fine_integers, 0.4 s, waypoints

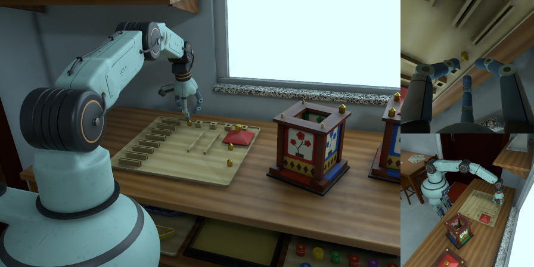R 729 78 61, 16 1 -99, 97 19 16, 32, tips 0 -24 147, 21 12 147, -21 12 147. Base. Camera -532 -497 660, 82 35 -45, 36 -93 -6
72911,7830,6087,19138,23319,1614,3200,0,-2409,14693,2052,1217,14651,-2087,1198,14706,0,0,0

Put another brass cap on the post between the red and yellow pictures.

72845,7802,2315,19054,23227,1639,3203,0,-2418,14693,2055,1230,14646,-2093,1211,14702,2,1,0
